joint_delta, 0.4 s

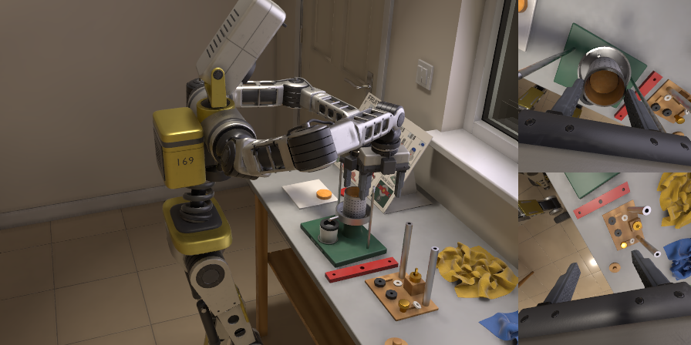R joints -20 119 27 113 -63 83 -46, 370 -335 322, 0 0 -100, 98 -18 0, 80. L joints 87 -2 -90 72 -93 89 94, 442 -81 184, 0 0 -100, 34 -94 0, 64. Torso joints 462. Base. Camera -305 -1435 1074, 27 83 -48, 95 -31 -1

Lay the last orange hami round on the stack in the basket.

L513500509502510512501500 B500500500
